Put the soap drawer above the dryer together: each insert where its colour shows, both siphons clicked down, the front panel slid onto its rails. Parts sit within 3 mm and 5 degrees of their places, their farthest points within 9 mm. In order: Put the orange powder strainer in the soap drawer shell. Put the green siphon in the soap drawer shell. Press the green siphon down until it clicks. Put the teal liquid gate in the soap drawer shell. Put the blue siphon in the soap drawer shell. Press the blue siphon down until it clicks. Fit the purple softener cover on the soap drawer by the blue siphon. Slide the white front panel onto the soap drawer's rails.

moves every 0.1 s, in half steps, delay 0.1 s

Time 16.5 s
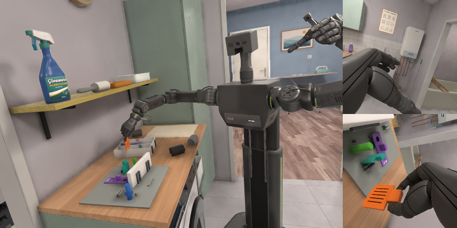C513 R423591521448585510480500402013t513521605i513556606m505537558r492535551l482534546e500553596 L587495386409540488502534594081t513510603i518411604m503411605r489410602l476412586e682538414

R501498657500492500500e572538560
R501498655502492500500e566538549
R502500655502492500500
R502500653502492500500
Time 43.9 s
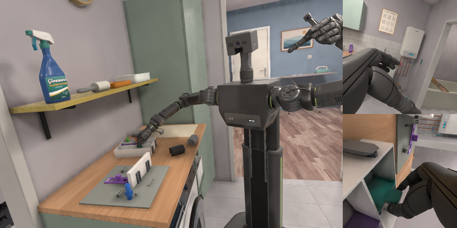C513 R432613544424564512486502401014t513520605i513554605m506537558r491534551l482534546e520563610 L587495386409540487502534594081t513510603i518411604m503411605r489410602l476412586e682538414

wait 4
R500500502
hold
hold
R500502502t501503500i500498500
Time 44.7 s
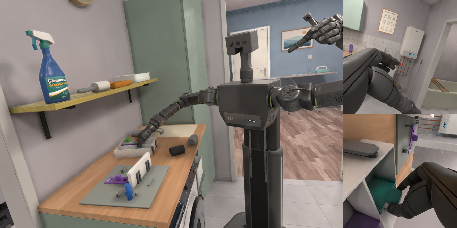C513 R432613544424564512486502401014t513520605i513554605m506537558r491534551l482534546e520563610 L587495386409540487502534594081t513510603i518411604m503411605r489410602l476412586e682538414

Rt501500500i500499500
Rt500499500i500501500
R500500502t500498500i500501500
R500496502t500498500i500502500
R502492502t500497500i500503500
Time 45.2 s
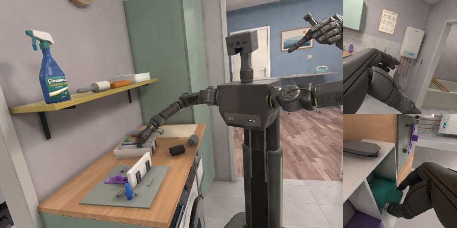C513 R432614544424564512486502401016t512518605i513556606m506537558r491534551l482534546e520563610 L587495386409540487502534594081t513510603i518411604m503411605r489410602l476412586e682538414

R502480500t500493500i500509500m500500502r500500502l500500501e504504501
R502464498t500492500i500511500e507498505
R501442487m500500504l500500501
R504426472t500497500r500500502l500500501
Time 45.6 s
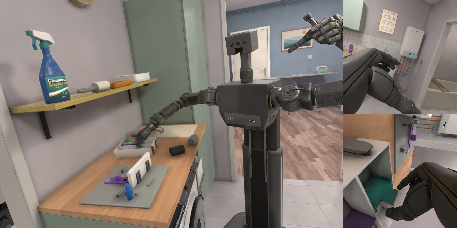C513 R432609544424564512486502401029t512510605i513567606m506537560r491534553l482534547e521563610 L587495386409540487502534594081t513510603i518411604m503411605r489410602l476412586e683538414

R507432437500500502500i500502500l500500501
R510450402l500500501
R510472375r500500501
R509486361498502502500
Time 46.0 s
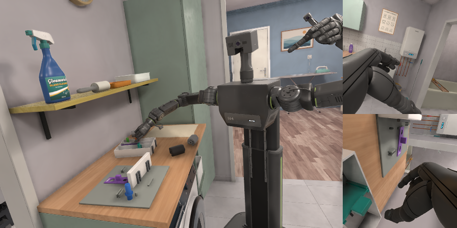C513 R433601532424564512486502401031t512509605i513568606m506537562r491534555l481534548e514561607 L587495386409540487502534594081t513510603i518411604m503411605r489410602l476412586e683538414

R510494357499502504500l501500501
R512496354
R514498354
R515498352l500499501
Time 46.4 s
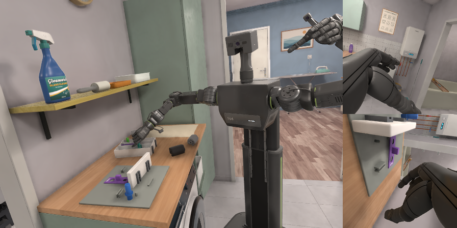C513 R434600509423562513485502401031t512509605i513569606m506537562r491534555l482534549e498554594 L586495386409540487502534594081t513510603i518411604m503411605r489410602l476412586e683538414

R515498352498500502500e409452370
R515498352
R515498352
R515500352498498502500
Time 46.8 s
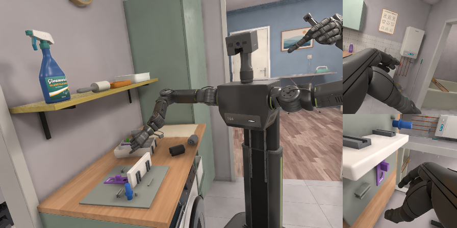C513 R436600487422561514484502401031t512509605i513569606m506537562r491534555l482533550e484547574 L587495386409540487502534594081t513510603i518411604m503411605r489410602l476412586e683537414

R516500353
R516500353498500502500
R516500353498500502500e479490347
R514498354499500504500
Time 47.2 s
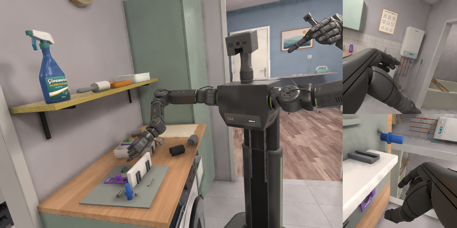C513 R438600464422561513484502401031t512509605i513569606m506537562r491534555l482533550e478545551 L587495385409540487502534594081t513510603i518411604m503411605r489410602l476412586e683538414

R513498352
R512498356
R512502365498500502500
R511506381
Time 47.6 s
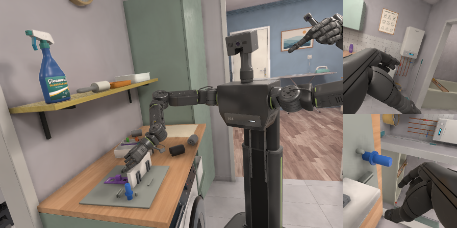C513 R439601441421560514484501401031t512509605i513569606m506537562r491534555l482533550e479545528 L587495385409540487502534594081t513510603i518411604m503411605r489410602l476412586e683538414

R509512410
R506516441498498502500e519516435
R502514469
hold
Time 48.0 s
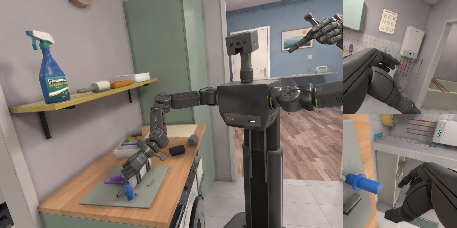C513 R441603429420559513484501401031t512509605i513569606m506537562r491534555l482533550e482548516 L587495385409540487502534594081t513510603i518411604m503411605r489410602l476412586e683538414

hold
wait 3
R501498504
R501506504t501503500i500495500
R501518504498500500500
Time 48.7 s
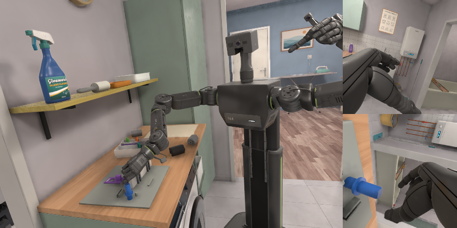C513 R440603428420559513485501401031t512509605i513568606m506537562r491534555l482533550e482548515 L587495385409540487502534594081t513510603i518411604m503411605r489410602l476412586e683538414

R501532504t500503500
R501542504t500504500i500494500
R501546504t500504500i500494500
R501540504t500505500i500494500
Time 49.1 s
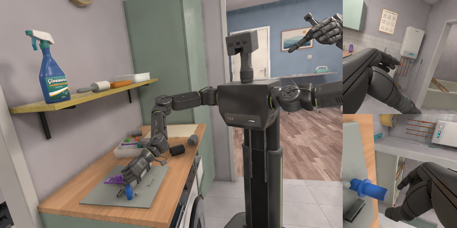C513 R441608428420559512485500401023t513513605i513562606m506537562r491534555l482533550e483552515 L587495385409540487502534594081t513510603i518411604m503411605r489410602l476412586e683538414

R501528504t500505500i500493500
Rt500506500i500494500
R501506504t500506500i500493500
Rt500507500i501493500
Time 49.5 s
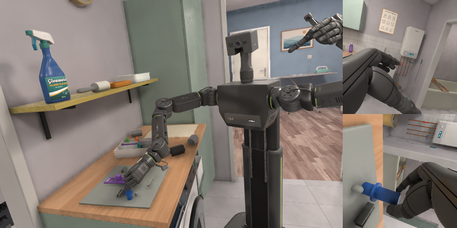C513 R441613428420559512485500401014t513519605i513554606m506537562r491534555l482533550e483554514 L587495385409540487502534594081t513510603i518411604m503411605r489410602l476412586e683538414

Rt500502499i501496499
Rt500506498i501493498r500500499l501500499
Rt501507498m500500498r500500497l501500498
Rt501509498i501493498m500500497
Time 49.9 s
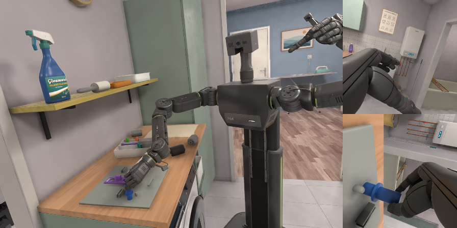C513 R441613428420559512485500401011t512521605i513552606m506537562r491534555l482533549e483554514 L587495385409540487502534594081t513510603i518411604m503411605r489410602l476412586e683538414

Rt501508499l500500498
R499500504m500500497r500500498l500500498
hold
hold
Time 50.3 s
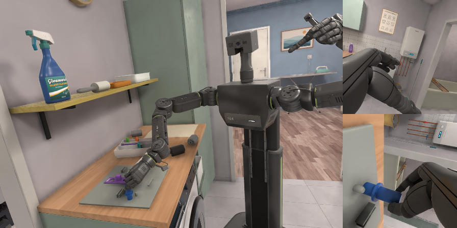C513 R441613428420559512485500401011t513521605i513552606m506537558r492534552l482533547e483554514 L587495385409540487502534594081t513510603i518411604m503411605r489410602l476412586e683538414

hold
R499496504m500500499r500501499l500501499
R498490502
R500478502
R500460502e498474502
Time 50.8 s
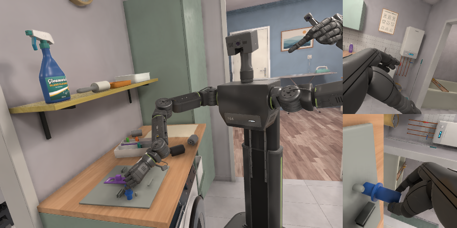C513 R440612428420559512485500401011t513521605i513552606m506537557r492535551l482534546e483554515 L587495385409540488502534594081t513510603i518411604m503411605r489410602l476412586e683538414

R501434504e497458507
R501410506e496446511
R497392515500502500500e495440524
R492390530500504500500e493438536
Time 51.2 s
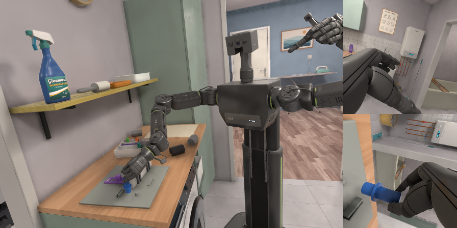C513 R440600429420559512485500401011t513521605i513552606m506537557r492535550l482534545e482546517 L587495385409540487502534594081t513510603i518411604m503411605r489410602l476412586e682538414

R482410567500508500500
R473438602500510500500
R466466630500514498500
R461484643500514500500e485490620
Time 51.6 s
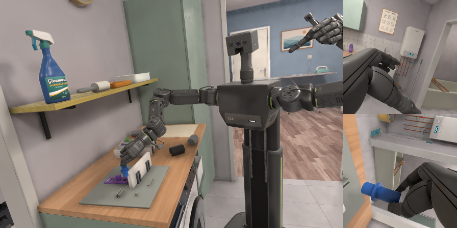C513 R437589441420559516480500402011t513521605i513552606m506537557r492535550l482534545e480540529 L587495385409540488502534594081t513510603i518411604m503411605r489410602l476412586e683538414

R460496650500516500500e491498623
R458498650500516500500e498504625
R460502650500516500500e506506622
R460500650500516500500
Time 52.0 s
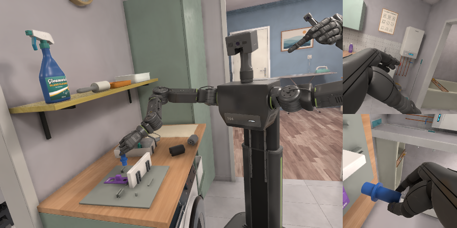C513 R431588464422559522473499404011t513521605i513552606m506537557r492535550l482534545e479540548 L587495385409540488502534594081t513510603i518411604m503411605r489410602l476412586e682538414

R460502650500516500500
R461500652500516500500
R461500652502516500500
R460500650502516500500
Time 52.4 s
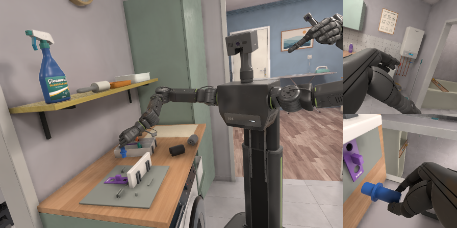C513 R424588487424559528465499406011t513521605i513552606m506537557r492535550l482534545e482543567 L587495386409540488502534594081t513510603i518411604m503411605r489410602l476412586e683538414

R460500650500516500500
R460500648500516500500
R460500650500516500500
R460498650500516500500
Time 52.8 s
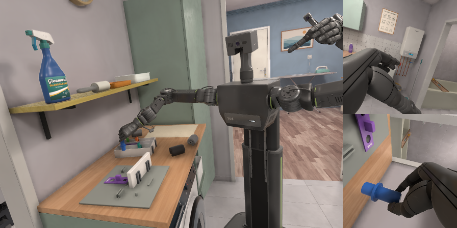C513 R418589510427559534458499409011t513521605i513552606m506537557r492535550l482534545e490548583 L587495386409540488502534594081t513510603i518411604m503411605r489410602l476412586e683538414

R460500650502516500500
R460498650500516500500
R460498648500516500500
R460500650500516500500e554532552
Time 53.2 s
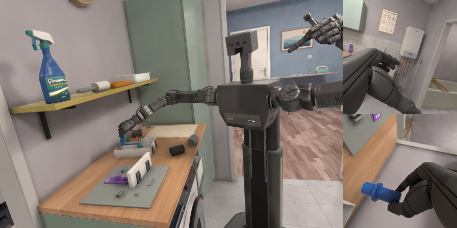C513 R412589533430559540450500413011t513521605i513552606m506537557r492535550l482534545e498553595 L587495386409540488502534594081t513510603i518411604m503411605r489410602l476412586e683538414

R462498645502516502500e548530545
R465502641500514500500e542528536
R470514619500512500500e532522526
R477528593500510500500
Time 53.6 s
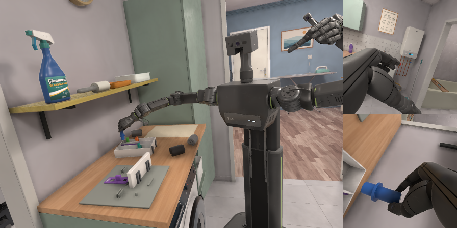C513 R406589554433559545444500417011t513521605i513552606m506537557r492535550l482534545e505557601 L587495386409540487502534594081t513510603i518411604m503411605r489410602l476412586e682538414

R486548558t502507498
R495558532
R499560515
R501552506
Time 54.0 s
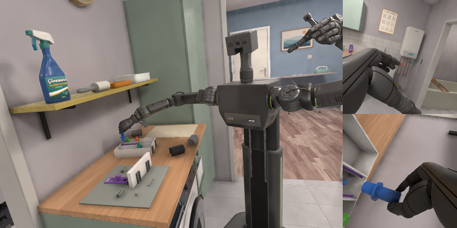C513 R404597562435559547442500419011t514521605i513552606m506537557r492535550l482534545e506558602 L586495386409540487502534594081t513510603i518411604m503411605r489410602l476412586e683538414

R502534502
hold
hold
hold
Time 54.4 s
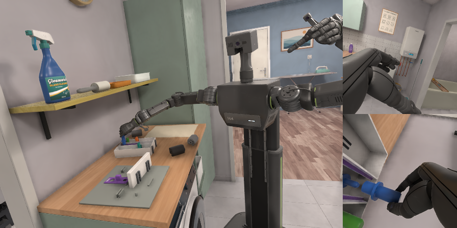C513 R404602562435559547442500419011t514521605i513552606m506537557r492535550l482534545e506558601 L586495386409540487502534594081t513510603i518411604m503411605r489410602l476412586e683538414

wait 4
R504498499
Rt500507499
hold
hold
R502504502504500501500
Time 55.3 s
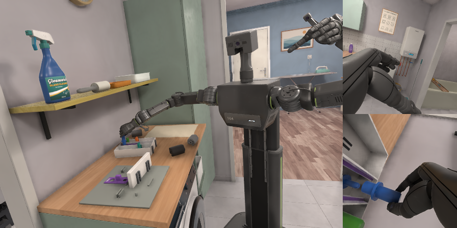C513 R404602562435559547442500419011t514521605i513552606m506537557r492535550l482534545e506558601 L586495386409540487502534594081t513510603i518411604m503411605r489410602l476412586e683538414

R503512503506500501500
R503524503506500501500
R501534504e491488494
R502542502e485486489
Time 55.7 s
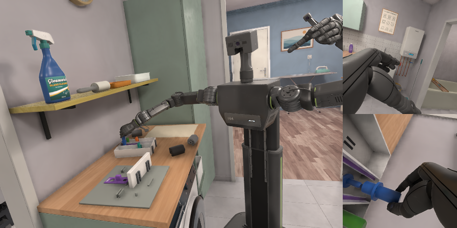C513 R404604562434558549442502419011t514521605i513552606m506537557r492535550l482534545e505558601 L587495386409540487502534594081t513510603i518411604m503411605r489410602l476412586e683538414

R502544502e483488487
R502540500e485490489
R502532502e488492490
hold
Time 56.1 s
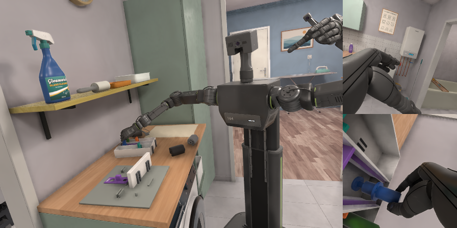C513 R404611562434557549442502419011t514521605i513552606m506537557r492535550l482534545e503556599 L586495386409540487502534594081t513510603i518411604m503411605r489410602l476412586e683538414

hold
R502502502t499507499
hold
hold
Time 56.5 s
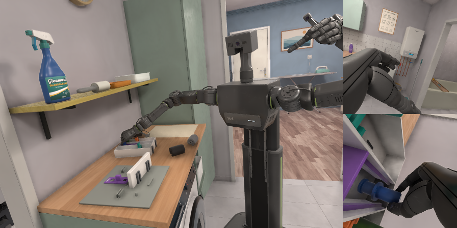C513 R404612562434557549442502419011t513521605i513552606m506537557r492535550l482534545e502555599 L587495386409540487502534594081t513510603i518411604m503411605r489410602l476412586e683538414

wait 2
R502500502t500504499i500496499
Rt501500500i500499500
Rt500499500i500501500
R502498500t500498500i500502500
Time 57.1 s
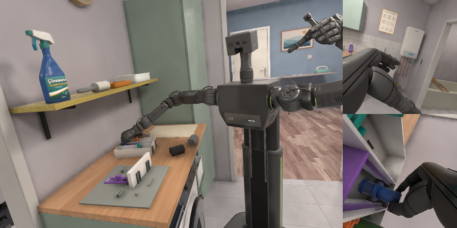C513 R404613562434557549442502419012t513520605i513552606m506537557r492535550l482534545e502555599 L587495386409540487502534594081t513510603i518411604m503411605r489410602l476412586e683538414

R502496500t500498500i500502500
R502492500t500497500i500503500
R502480502t500497500i500507500m500500502r500500502l500500501
R503468503502500500500t500500499i500506499
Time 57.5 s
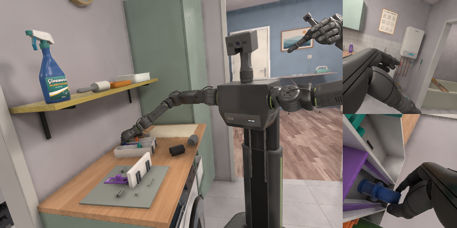C513 R404612562434557549442502419017t513517605i513556606m506537557r492535551l482534546e503555599 L586495386409540487502534594081t513510603i518411604m503411605r489410602l476412586e683538414

R508462510507500496500i500503499l500500502
R516466519514500491500m499500504r500500502
R519484522516500488500t500501500
R519502521516500488500r500500502l500500501
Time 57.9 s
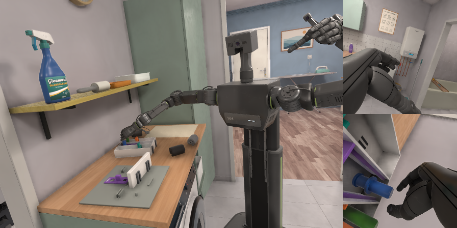C513 R406607564436557552442509419017t513518604i513560605m505537561r492535553l482534548e505555601 L587495386409540487502534594081t513510603i518411604m503411605r489410602l476412586e683538414

R513520514l500500501
R508532509
R505536503r500499501
R503542503
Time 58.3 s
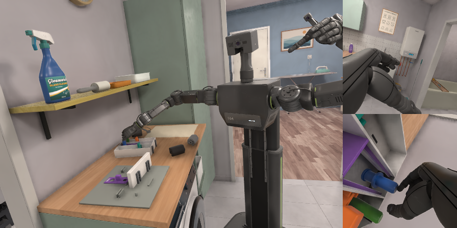C513 R407609566437556554442513420017t513519604i512561605m505537562r492534555l481534548e505555601 L587495385409540487502534594081t513510603i518411604m503411605r489410602l476412586e682538414

R501544504
R501540504l501499502
R499522504i502498501
R497502505i502497501l500499501
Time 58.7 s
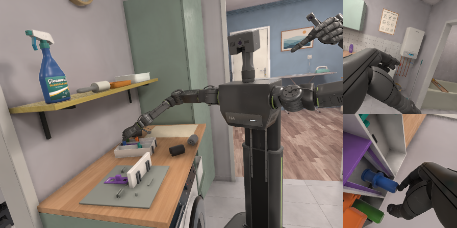C513 R408609566436555554441511420018t513519604i511562605m505537562r492534555l482533550e504555600 L589495386409539488502534594081t513510603i518411604m503411605r489410602l476412586e682538414

R497482505
R497468503
R498466502i502497500l501500500
R502472502i500499500
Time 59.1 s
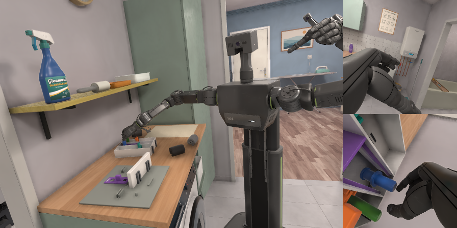C513 R407606566438557554442514420017t513519604i513559606m505537562r492534555l482533550e506555601 L586495386409540487502534594081t513510603i518411604m503411605r489410602l476412586e683538414

Ri499501499
R504492501
hold
hold
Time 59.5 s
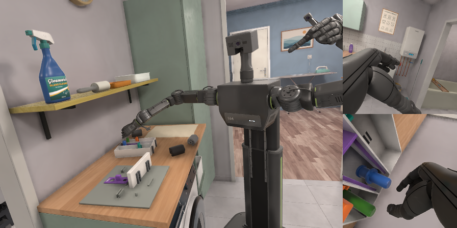C513 R407604566438557555442515420017t513519604i513560605m505537562r492534555l482533550e506555602 L587495386409540487502534594081t513510603i518411604m503411605r489410602l476412586e683538414

hold
hold
R504488491t500494500i500506500
R505480476498498498500t500493500i500507500
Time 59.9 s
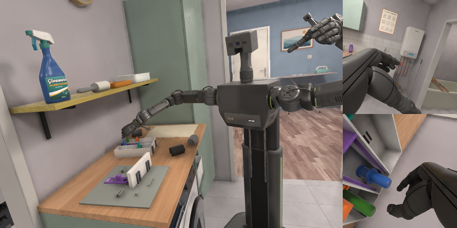C513 R407604566438557555442515420019t513518605i513561605m505537562r492534555l482533550e506555602 L587495386409540487502534594081t513510603i518411604m503411605r489410602l476412586e683538414

R507478447497496497500
R511480418494492493500
R515488388494490491500
R517492370492488490500
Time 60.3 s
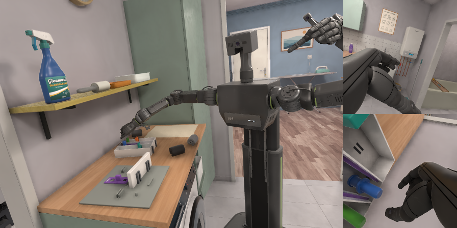C513 R408601555438560552445514418027t513512604i513567605m505537562r492534555l482533550e503554599 L587495386409540487502534594081t513510603i518411604m503411605r489410602l476412586e683538414

R518496357490488490500
R518496353489488488500
R520496353489488488500
R520496353489486488500e443482424 Le500502500
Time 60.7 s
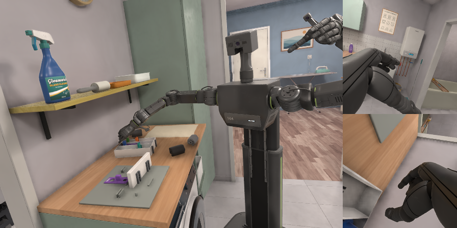C513 R411601533439566545451513414027t513512604i513567605m505537562r492534555l482533550e494552590 L586495386409540487502534594081t513510603i518411604m503411605r489410602l476412586e683538414

R520498353489486488500
R518496353492486490500
R518496353491488488500
R520496353489488488500
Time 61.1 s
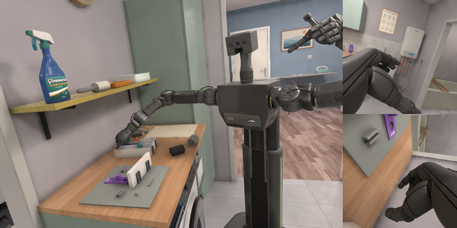C513 R413601510441571537458512410027t513512604i513567605m505537562r492534555l482533550e486549577 L587495386409540487502534594081t513510603i518411604m503411605r489410602l476412586e683538414

R520496353489488488500
R520498353490486490500
R520498353490486490500
R520500355490486490500e476492387
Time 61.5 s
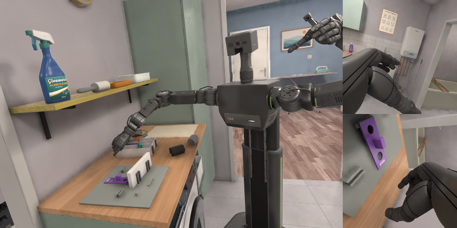C513 R416601487443577530465510407027t513512604i513567605m505537562r492534555l482533550e480548561 L587495386409540487502534594081t513510603i518411604m503411605r489410602l476412586e683538414

R518506365490488490500
R515514380492490490500
R512524414492492493500
R509528445
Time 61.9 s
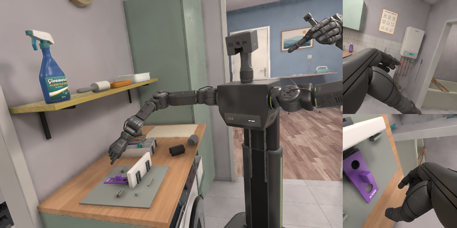C513 R418603467446581523470507405027t513512604i513567605m505537562r492534555l482533550e478548546 L587495385409540487502534594081t513510603i518411604m503411605r489410602l476412586e682538414

hold
R504512491
hold
hold
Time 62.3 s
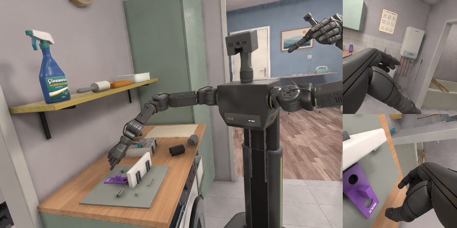C513 R419606463446581521472506404027t513512604i513567605m505537562r492534555l482533550e478549543 L587495386409540487502534594081t513510603i518411604m503411605r489410602l476412586e682538414

R500500502
hold
R500502502t500504500i500498500
R503512503498500500500t500506500i500495500
R503526503496500501500
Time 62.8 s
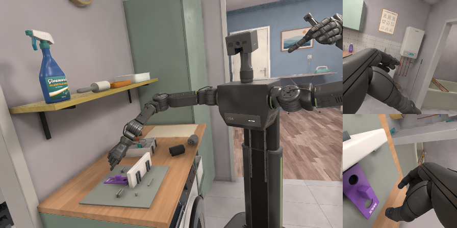C513 R418606463446581521472506404024t513515605i513565605m505537562r492534555l482533550e478550543 L587495385409540487502534594081t513510603i518411604m503411605r489410602l476412586e682538414

R505544505492500502500t500505500i500496500
R505558505492500502500t500504500i500496500
R505562505492500502500t500504500i500496500
R503558505t500504500i500496500
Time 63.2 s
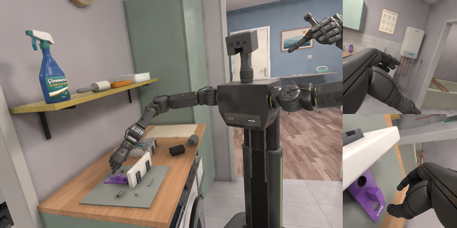C513 R419614464445582518471502404016t513520605i513560605m505537562r492534555l482533550e478554543 L587495385409540487502534594081t513510603i518411604m503411605r489410602l476412586e682538414

R503546503t500504500i500496500
R503534503t500504500i500496500
R502520502t500504500i500496500
Rt500504500i500496500
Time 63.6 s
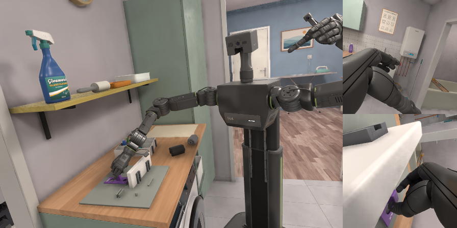C513 R419621464445582517472501404010t513524605i513556605m505537562r492534555l482533550e478557543 L587495385409540487502534594081t513510603i518411604m503411605r489410602l476412586e682538414

Rt500505500i500496500
Rt500505500i500496500
Rt500505500i500496500
Rt500502499i500498499
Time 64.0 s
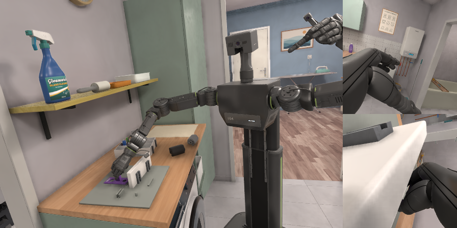C513 R419621464445582517472501404005t513528605i513553606m505537562r492534555l482533550e478557543 L587495386409540487502534594081t513510603i518411604m503411605r489410602l476412586e682538414

Rt500504499i500497499m500500499r500500499l500500499
Rt500504498m500500498r500500498l500500498
R498500502t500505498i500495499m500500497
Ri501495499r500500498l500500498
hold
